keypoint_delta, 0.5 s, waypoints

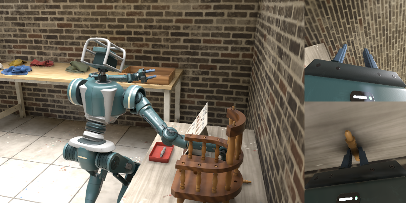R 486 949 1420, 46 88 -11, 22 1 98, 21. L 17 540 2319, 98 -20 -2, -20 -90 -39, 50. Base. Camera 965, 0 32 95, 100 0 0

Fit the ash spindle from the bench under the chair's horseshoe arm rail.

R500456503504502528495500487 B500500500
